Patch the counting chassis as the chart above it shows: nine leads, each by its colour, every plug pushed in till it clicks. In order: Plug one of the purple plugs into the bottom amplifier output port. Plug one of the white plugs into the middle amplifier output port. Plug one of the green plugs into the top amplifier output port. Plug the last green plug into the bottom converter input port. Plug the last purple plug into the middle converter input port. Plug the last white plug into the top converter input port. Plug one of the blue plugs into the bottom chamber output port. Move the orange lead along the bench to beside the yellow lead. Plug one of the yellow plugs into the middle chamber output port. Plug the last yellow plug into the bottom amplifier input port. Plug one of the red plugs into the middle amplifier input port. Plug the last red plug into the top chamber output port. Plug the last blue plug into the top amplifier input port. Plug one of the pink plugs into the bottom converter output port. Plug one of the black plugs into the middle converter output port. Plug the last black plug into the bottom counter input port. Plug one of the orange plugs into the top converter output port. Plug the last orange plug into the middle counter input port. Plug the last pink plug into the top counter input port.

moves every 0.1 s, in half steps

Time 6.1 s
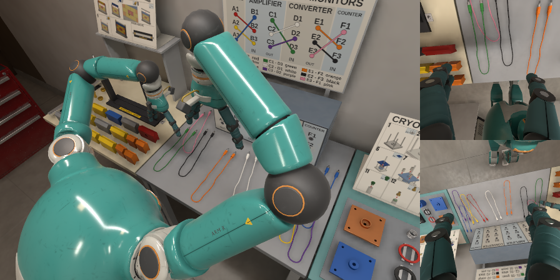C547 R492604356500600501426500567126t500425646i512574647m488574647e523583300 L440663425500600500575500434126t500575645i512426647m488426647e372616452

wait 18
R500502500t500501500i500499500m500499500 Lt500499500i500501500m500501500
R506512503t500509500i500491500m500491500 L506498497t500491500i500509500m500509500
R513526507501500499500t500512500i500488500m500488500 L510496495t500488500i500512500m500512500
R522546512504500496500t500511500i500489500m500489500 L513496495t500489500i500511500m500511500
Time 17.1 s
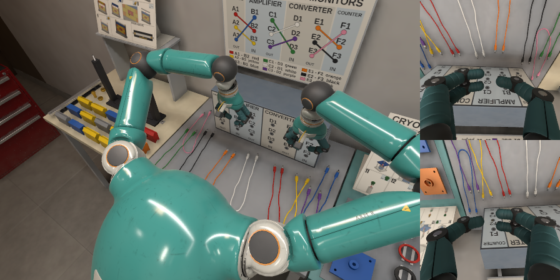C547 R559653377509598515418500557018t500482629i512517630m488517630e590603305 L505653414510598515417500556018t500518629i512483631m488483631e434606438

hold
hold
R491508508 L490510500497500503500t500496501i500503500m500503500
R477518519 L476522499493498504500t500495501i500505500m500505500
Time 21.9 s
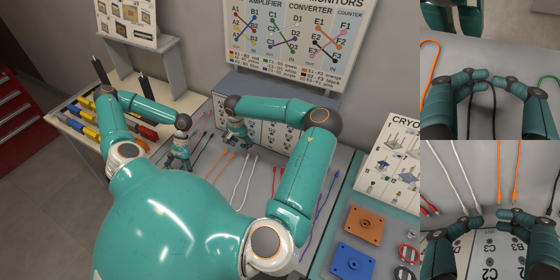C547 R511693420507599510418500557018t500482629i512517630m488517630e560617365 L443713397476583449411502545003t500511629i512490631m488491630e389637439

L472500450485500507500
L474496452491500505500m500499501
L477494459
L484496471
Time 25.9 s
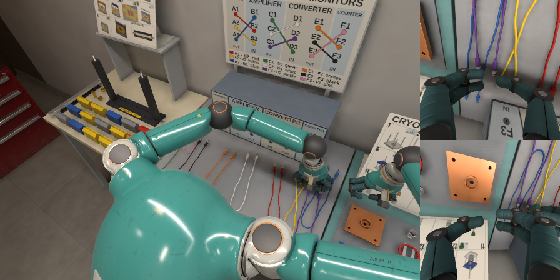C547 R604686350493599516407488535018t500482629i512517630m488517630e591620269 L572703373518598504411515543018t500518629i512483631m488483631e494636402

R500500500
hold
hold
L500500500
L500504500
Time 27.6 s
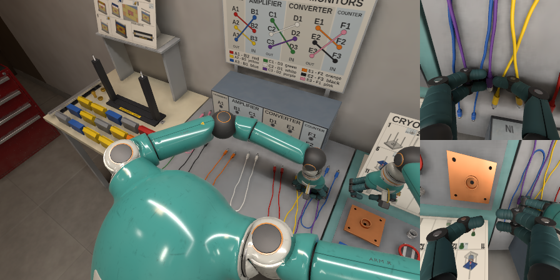C547 R604686350493598516407488535018t500482629i512517630m488517630e591620269 L571715373514599506413510548008t500513629i512487630m488488631e496643399

Lt500502501i500505501m500501500
Lt500503500
L498504501i500505500m500499499
L497494503t500497498i500502498m500504498
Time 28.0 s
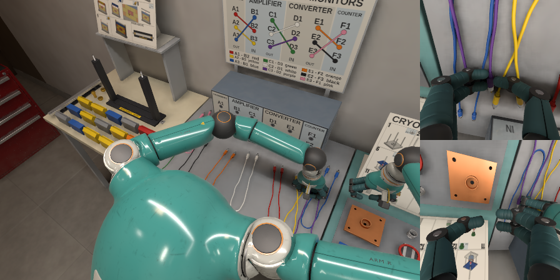C547 R604686350493598516407488535018t500482629i512517630m488517630e591620269 L571715373514599506413510548007t500514629i512490631m488489631e496643399

R498500501 L497480503i500501499
R488500507499502498500 L489464506501498502500t500495499i500500499
R473502517 L474456516501494504500t500496499i500501499m500503499
R453504531497504497500 L456458531501490504500t500497499i500502499m500503499e477462545
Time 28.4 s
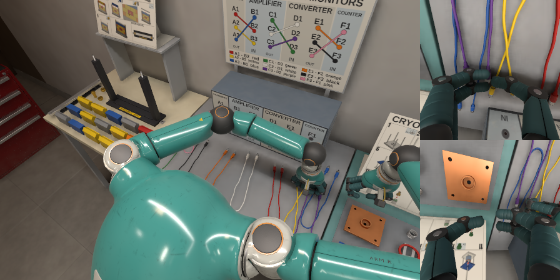C547 R602686352494599515407489536018t500482629i512517630m488517630e592620271 L568708374512599507412508546001t500510628i512491629m488493629e495639402

R435506540498506494500 L439468542502486506500t500499502i500502501m500502501e467462555
R453504528498504494500 L457484530t500497502i500503501m500503501
L485494510i500503502
Lt500499500i500501500m500501500
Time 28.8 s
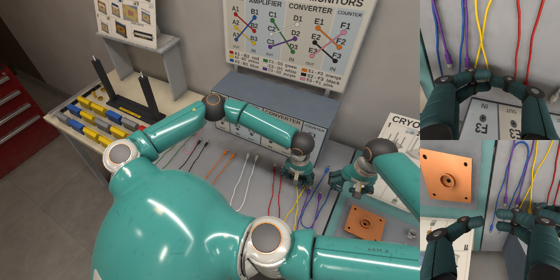C547 R592687358498599514408493538018t500482629i512517630m488517630e593619276 L560704380510599508409506541000t500507629i512494630m488495630e490634410

Lt500494496i500505497m500506497
Lt500489492i500509494m500510494
Lt500488491i500510494m500511494
R506500495 L506500495499502498500t500493494i500506496m500506496
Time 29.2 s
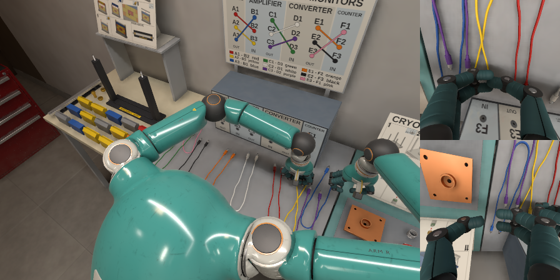C547 R593687358498599514408492538018t500482629i512517630m488517630e593619276 L560704380510599508409505541000t500504627i512497628m488498629e490634410

R518498488501502502500 L518498488499504496500t500503500i500496500m500495500
R529496479503504503500 L532496479498508494500t500513502i500487502m500487501
R540496473502504506500 L541494474498510494500t500515503i500486502m500486502
R538496474 L538496474498510494500i500488502m500487502
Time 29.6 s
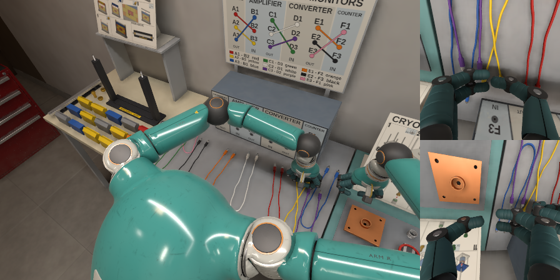C547 R599686353496599515409490540018t500482629i512517630m488517630e592620271 L566703376513599506411509546006t500513628i512489629m488490629e492635406

R529498479503502503500 L532496479498508494500m500493501
R518498488501502502500 L518498488t500502501
hold
R500500500
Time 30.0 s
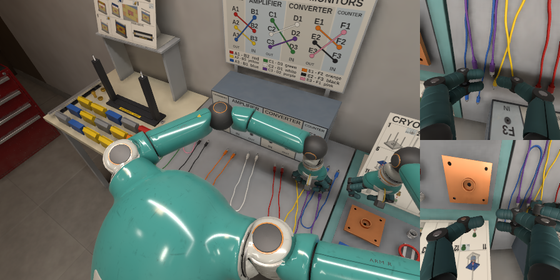C547 R603686350494598516410488541018t500482629i512517630m488517630e591620269 L571703373516599505413512549019t500519630i512483630m488483630e494636402

hold
hold
L500506500t500499499
L502516499501500502500
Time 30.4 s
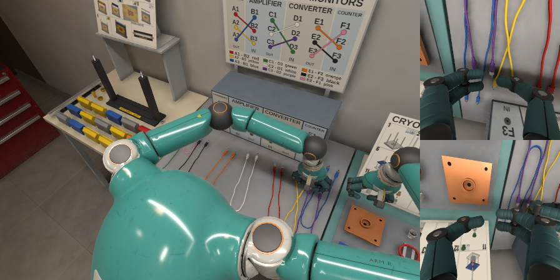C547 R603686350494599516410488541018t500482629i512517630m488517630e591620269 L571703373516599505413512549019t500519630i512483630m488483630e494636402

L502528499504500505500
L502538499504500507500
L502542499504498507500
L502538499
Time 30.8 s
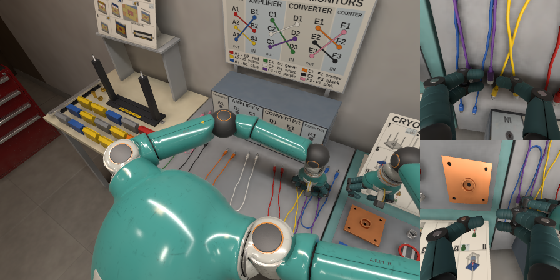C547 R603686350494599516410488541018t500482629i512517630m488517630e591620269 L571712373511599507413506548018t500518629i512483630m488483630e497641398

L502530499501500502500
L500520500t500499500i500501500m500501500e503506495
L500512500t500496500i500505500m500505500e502500496
L500508500
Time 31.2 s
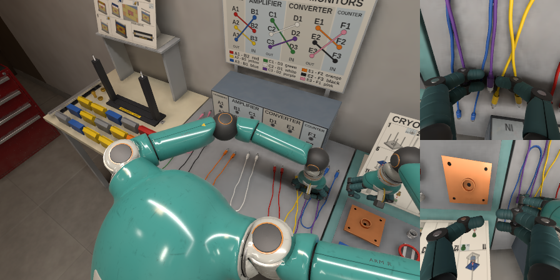C547 R603686350494599516410488541018t500482629i512517630m488517630e591620269 L571715373511599508413506548016t500517629i512483630m488484630e497643396

Lt500496501
Lt500497501i500504501m500505501
Lt500497501i500504501m500504501
L500510500i500504501m500505501
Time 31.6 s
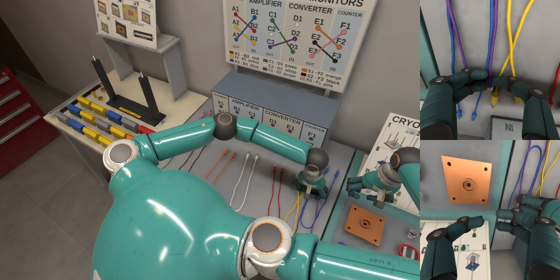C547 R603686350494599516410488541018t500482629i512517630m488517630e591620269 L571715373511599508413506548007t500513629i512489630m488489631e497643396

L500508500t500501500i500504501m500500499
L500506500i500505500m500499499
L498494501i500505500
R498500501 L497478503t500497499i500502499m500503499
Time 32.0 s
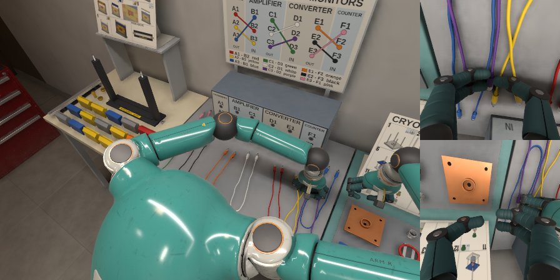C547 R603686350494599516410488541018t500482629i512517630m488517630e591620269 L571714373511599508413506548006t500514629i512493631m488489630e497642396

R486500509 L488462510501496502500t500496498m500504499
R472502520499500498500 L471456518501494502500t500495498i500501498m500505499
R453506534498500494500 L453460534501490502500t500495498m500504499
R436508545496500493500 L436468545501486504500t500495498i500504498e459462567
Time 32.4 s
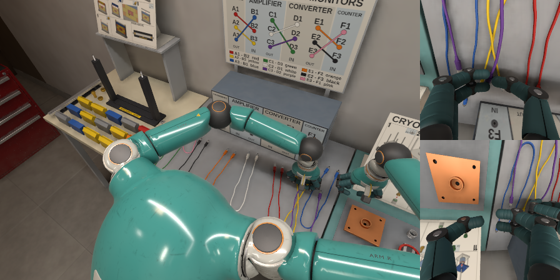C547 R595687356497599515409491541018t500482629i512517630m488517630e592619272 L563705378509599509410504543000t500510628i512493630m488494629e493637404

R431514546496500493500 L431474548502484506500t500495498i500505498m500503499
R435526543498500494500 L434478546502484506500t500496498i500504499m500503499
R448544535499500496500 L448484535501488504500i500503499m500503499
R471540518 L470490520500494503500t500496499i500503499m500504499
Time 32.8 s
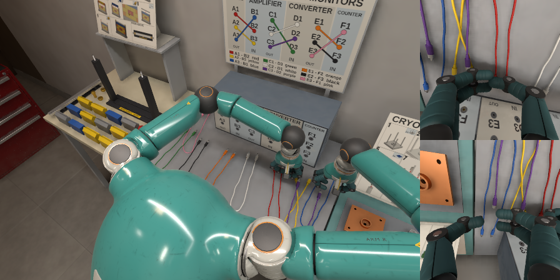C547 R583694364502599513409496542018t500482629i512517630m488517630e596620284 L550701387506599511406501534000t500506627i512496628m488496628e484631417

R491520505 Lt500496499i500504499
R500504500500500500500 Lt500496499m500504499
Lt500495497i500505498m500505498
Lt500498499i500503499m500503499
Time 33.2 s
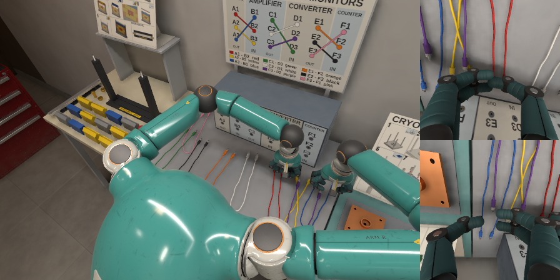C547 R582695365502599513409496542018t500482629i512517630m488517630e596621286 L550701387505599511406501534000t500505627i512498629m488498629e483630418

Lt500501501i500500501m500500501
R500500500
hold
R500496500 Li500499500m500499500
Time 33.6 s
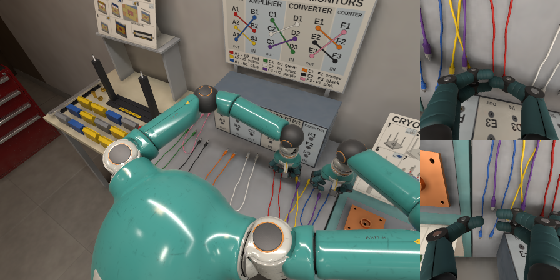C547 R582695365502599513409496542018t500482629i512517630m488517630e596621286 L550701387505599511406501534000t500507628i512497630m488497630e483630418

R502486499 L502500499t500504501i500494501m500494501
R511474494 L509500492499502498500t500510502i500489501m500489501
R523468484501500502500 L523502484499506496500t500511502i500487500m500487500
R539470476503500503500 L538506474499510496500t500508500
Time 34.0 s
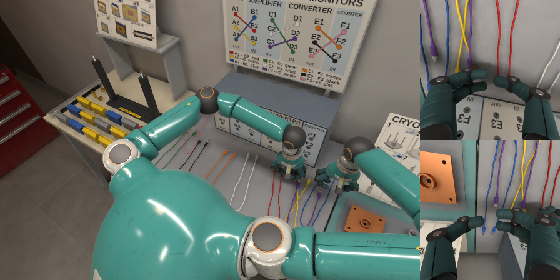C547 R586689362501599514409495541018t500482629i512517630m488517630e595620283 L553701385507599510407503536012t500516630i512487630m488487630e485631416

R556478464501500504500 L555506463498512494500
R565486457502500506500 L564506458496514493500
R565492457502500506500 L562508459496514493500
R556496464 L553506464496512493500
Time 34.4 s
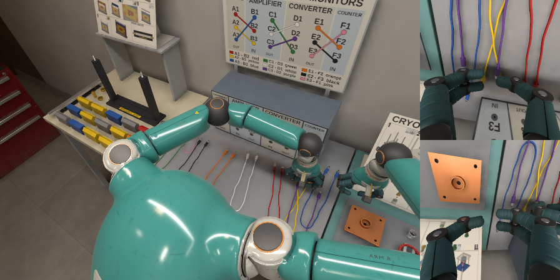C547 R599686353497599515409491541018t500482629i512517630m488517630e592620272 L566702376512599507411508545018t500518629i512483630m488483630e492635406

R538498477501500502500 L538504474498510494500
R521498485 L521502485499506496500e512500480
R509500492 Le502492493
L502500499
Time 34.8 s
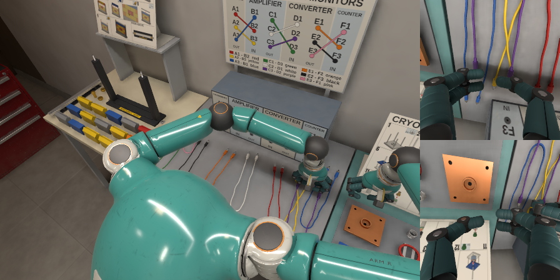C547 R603686351496599516410490541018t500482629i512517630m488517630e591620269 L571703373515599506413510548018t500518629i512483630m488483630e495636401

hold
hold
hold
R491500508499504498500 L492498509
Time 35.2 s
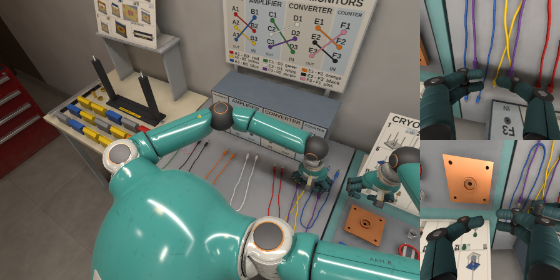C547 R603686351496599516410490541018t500482629i512517630m488517630e591620269 L571703373515599506413510548018t500518629i512483630m488483630e495636401

R480500516497508497500 L482498520500498500500
R468500524496510495500 L473500530501496502500
R463500528495512494500 L470500532501496502500
R466500522496512495500 L473500530501496502500
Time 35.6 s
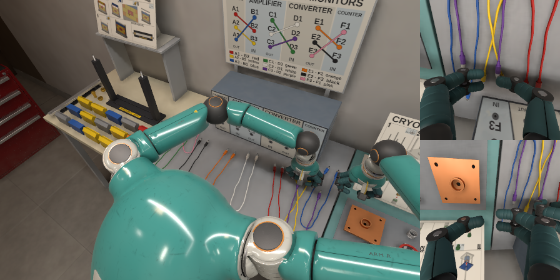C547 R597686355501599513413494548018t500482629i512517630m488517630e593620274 L565703379514599507412510547018t500518629i512483630m488483630e491635408

R476500517497508497500 L479500522
R486500509 L489500512
R495500504
hold
hold
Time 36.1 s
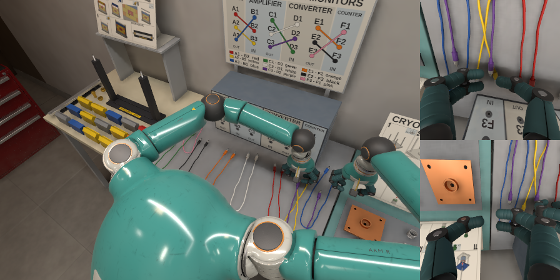C547 R594686358503599512414496551018t500482629i512517630m488517630e594620277 L563703382514599507412509546018t500518629i512483630m488483630e489635411

L500508497500498503500
L501518494502498506500
L502530493504500507500
L501536494502500506500
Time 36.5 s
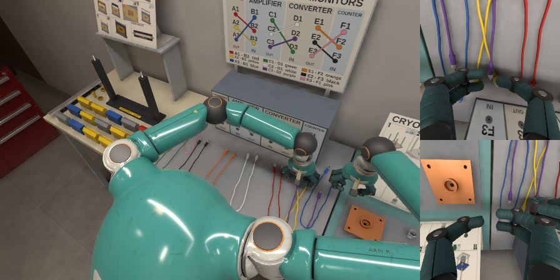C547 R594686358503599512414496551018t500482629i512517630m488517630e594620277 L563706381510599508411505545018t500518629i512483630m488483630e491637408

L499538496501500504500
L500532497t500495500i500504500m500504500
L500522497501500502500t500494500
L500514500i500505500m500505500
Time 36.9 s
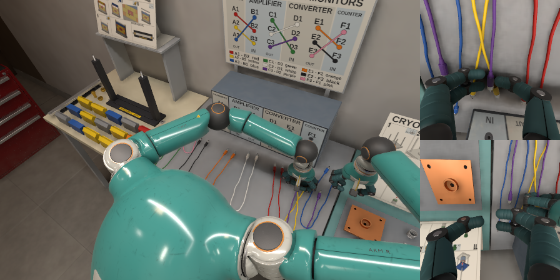C547 R594686358503599512414496551018t500482629i512517630m488517630e594620277 L563713380508599509411503545012t500515629i512485630m488485630e492641406

Lt500496500i500505500m500505500
L500504500i500505500m500505500
Lt500497500i500505500m500505500
Lt500501500i500500501m500501500
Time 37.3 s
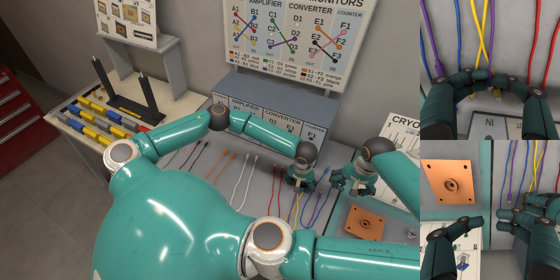C547 R594686358503599512414496551018t500482629i512517630m488517630e594620277 L563714380508599509411503545005t500512630i512490631m488489631e492641406

Lt500496497i500503498m500504497
Lt500491493i500506495m500508494
L500492500t500487491i500510493m500511493
L500484500
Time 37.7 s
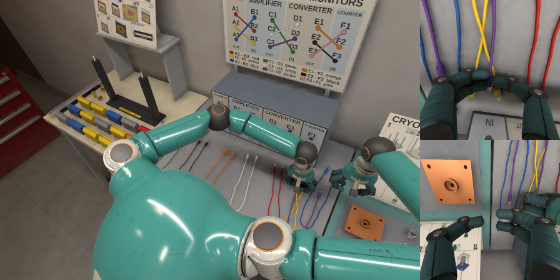C547 R594686358503599512414496551018t500482629i512517630m488517630e594620277 L563714380508599509411503545005t500512629i512491630m488489631e492641406

L500472500t500486491i500510495m500512493e498474501
L500464500e497470503
L501466502
L500476500
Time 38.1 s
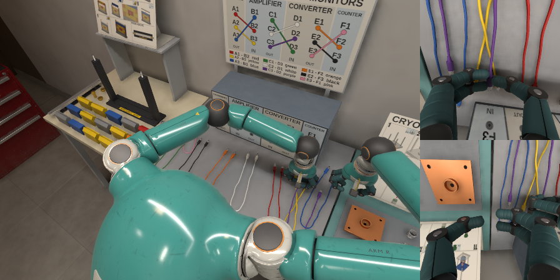C547 R594686358503599512414496551018t500482629i512517630m488517630e594620277 L563707380508599509411503545004t500511630i512491630m488489631e492636407

L500486500
hold
hold
hold
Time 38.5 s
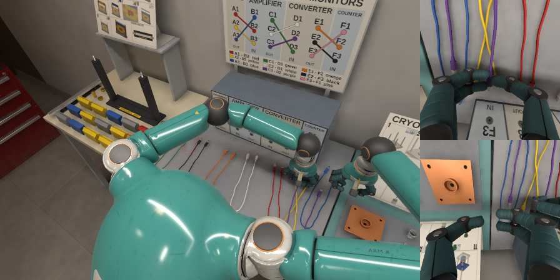C547 R594686358503599512414496551018t500482629i512517630m488517630e594620277 L563705380508599509411503545004t500511630i512491630m488489631e492635407

hold
hold
hold
hold
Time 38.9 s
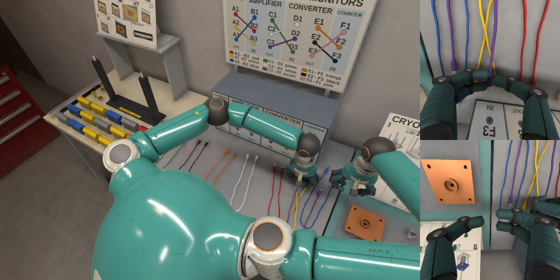C547 R594686358503599512414496551018t500482629i512517630m488517630e594620277 L563705380508599509411503545004t500511630i512491630m488489631e492636407

hold
hold
hold
hold
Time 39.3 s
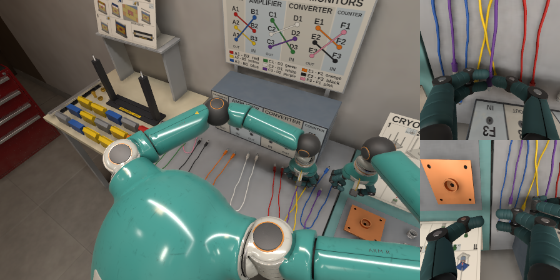C547 R594686358503599512414496551018t500482629i512517630m488517630e594620277 L563705380508599509411503545004t500511630i512491630m488489631e492636407

hold
hold
hold
hold
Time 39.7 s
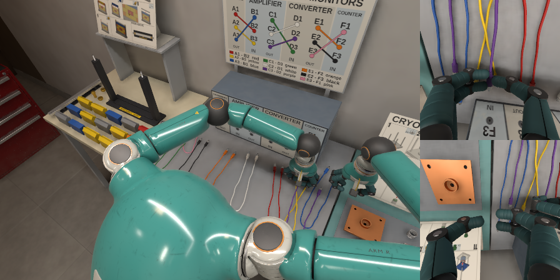C547 R594686358503599512414496551018t500482629i512517630m488517630e594620277 L563705380508599509411503545004t500511630i512491630m488489631e492636407

R488502507 L488496510500496500500
R474504516500502500500 L472490520501490502500
R457514527 L456484531501484502500
R447528533e510498546 L445480537500480503500
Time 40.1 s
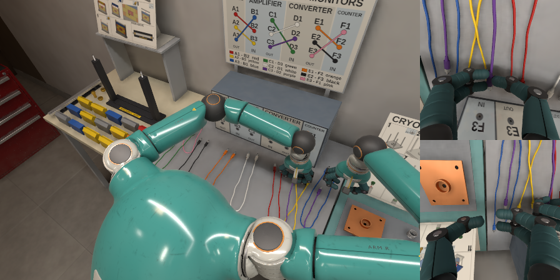C547 R589688361503599512415496552018t500482629i512517630m488517630e595620281 L557703384507599510408502539004t500511630i512491630m488489631e488634412

R453548531 L451482535500482503500
R463562525502502499500 L462486526501486504500
R477558513 L477492513
R489540506 L489496506501496502500
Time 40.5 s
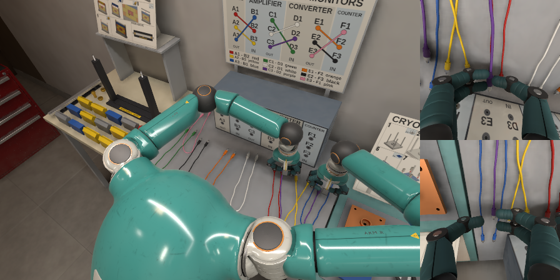C547 R581699366504599512415497553018t500482629i512517630m488517630e597622290 L549700390504599511404500530004t500511630i512491630m488489631e482631419

R497522503 L495498504
hold
R500500500
hold
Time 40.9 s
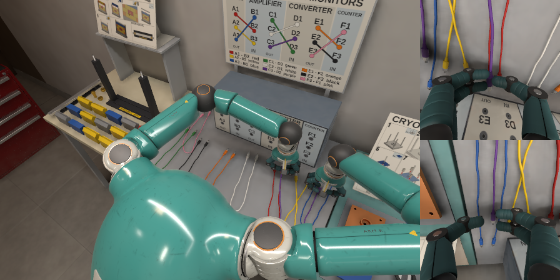C547 R580702367504599512415497553018t500482629i512517630m488517630e597623291 L548700390503599512404500528004t500511630i512491630m488489631e482631419

hold
hold
hold
hold
